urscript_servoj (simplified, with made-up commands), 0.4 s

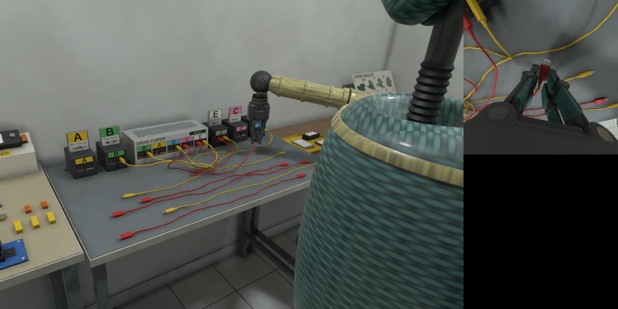R joints 131 95 54 107 -92 -96 79, 543 -677 81, 0 0 -100, -92 -40 0, 16. Torso joints 566. Base. Camera 113 577 598, 36 -84 -41, -91 -42 6
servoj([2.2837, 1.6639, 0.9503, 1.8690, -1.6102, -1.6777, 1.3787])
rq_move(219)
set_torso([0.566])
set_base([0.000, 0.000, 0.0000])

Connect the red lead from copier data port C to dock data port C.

servoj([2.2807, 1.6223, 0.9417, 1.7918, -1.5951, -1.6549, 1.0396])
rq_move(255)
set_base([0.000, 0.000, 0.0003])
